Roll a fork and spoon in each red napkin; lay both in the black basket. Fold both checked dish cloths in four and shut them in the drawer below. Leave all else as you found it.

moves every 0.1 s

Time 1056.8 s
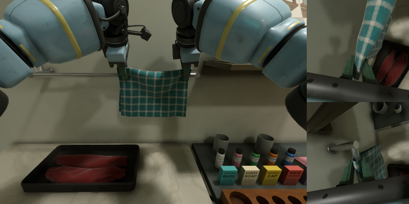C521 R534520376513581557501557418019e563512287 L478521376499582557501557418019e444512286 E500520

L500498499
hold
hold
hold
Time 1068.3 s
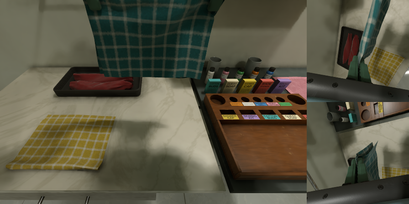C546 R534517333500590543501543410003e598503283 L478517333500590543500543410003e415503283 E500545

R500539513492501500500 L500540515492500500500
R500539511493501500500e502517508 L500539513492500500500
R500539511493500501500 L500540512493500500500
R500539511494500501500 L500540512494500500500
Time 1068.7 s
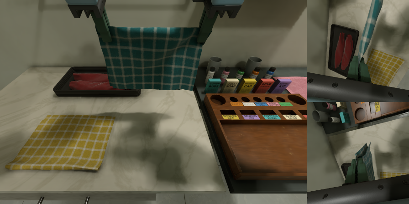C546 R534534338500595532500532405003e598511287 L478535338500595532501532405003e415512288 E500545

R500539511495500500500 L500540511495500500500
R500539509495500500500 L500539509495500500500
R500539507496500500500 L500539507496501500500
R500536499498500500500e507515502 L500536499497500500500
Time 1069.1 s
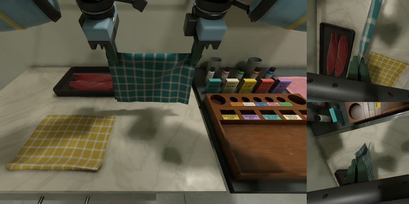C546 R534552342500597525500525403003e598521291 L478552342500597525500525403003e415521291 E500545

R500532489 L500532489
R500529478 L500528479e485512497
R500527472 L500527472501500500500e484508495
R500525469500500500500 L499526469
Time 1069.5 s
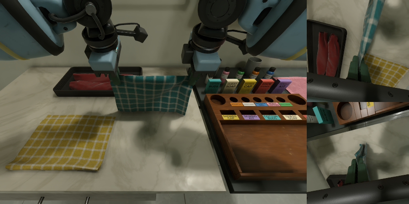C546 R534565334500597525500525403003e604526290 L478565335500597525500525403003e409526290 E500545

R500526468500500500500 L499526468
R500525469 L500526469500500500500
R500526470501500500500 L500526469
R500525470e508507497 L500525470501500500500
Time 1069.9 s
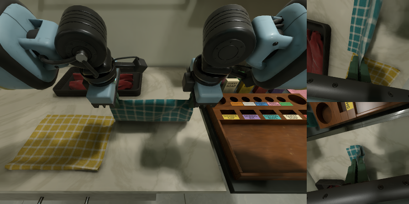C546 R534576321500596526500526404003e609531288 L478577321500597526500526403003e404531288 E500545

R500523472501500500500 L500524473
R500523473501500500500 L499524473501500500500
R500524473501500500500 L499524473501500500500
R500523473501500500500 L500523473501500500500
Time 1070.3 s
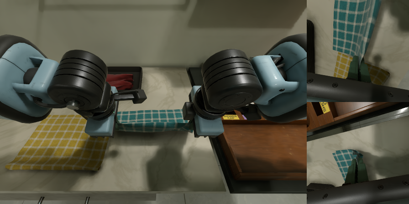C546 R534587309500596528500528404003e612535287 L478587309500596528500528404003e401536287 E500545

R500523474501500500500 L500523474501500500500
R500518479 L500518479501500500500
R500514484 L500514484
R500511487501500500500 L500512487501500500500
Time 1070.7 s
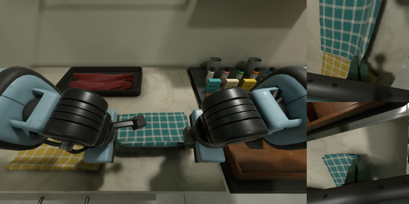C546 R534595299500596529500529404003e612540288 L478595299500596529500529404003e401541288 E500545

R500511487 L500511488
R500511487e498503501 L500511487
R500511488 L500511488
R500507493501500500500 L500507493501500500500
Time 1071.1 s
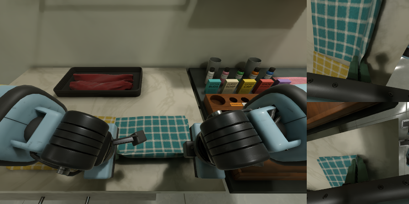C546 R534600294500595530500530405003e611543289 L478601294500595530501530405003e402544289 E500545

hold
hold
R500500500 L500499500
hold
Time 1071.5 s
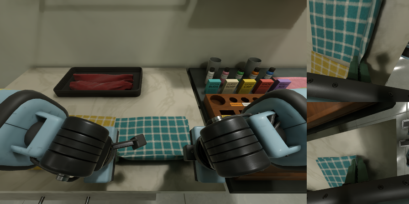C546 R534601293500595531500531405003e611543289 L478601293500595531500531405003e402545289 E500545

L500500500
hold
R501501501
hold
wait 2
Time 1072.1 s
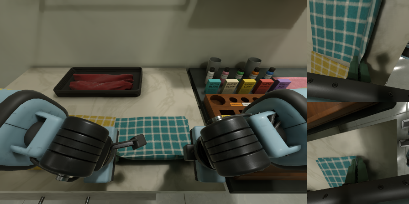C546 R535601293500595531500531405003e611543288 L478601293500595531500531405003e402545289 E500545

R500500500500500500510 L500500500500500500510
R500500500500500500506 L500500500500500500506
hold
hold
